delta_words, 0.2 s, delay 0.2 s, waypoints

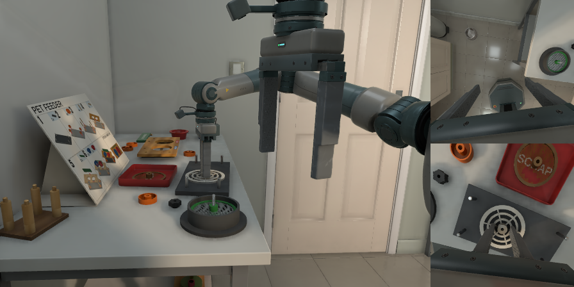R -30 329 1017, 0 100 0, -19 1 98, 42. L 110 118 446, 0 100 0, -34 0 94, 128. Camera 366, 0 22 97, 100 -1 0

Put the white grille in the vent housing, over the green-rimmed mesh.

R right 1 down 3 tipaway 0 L right 0 tipaway 0
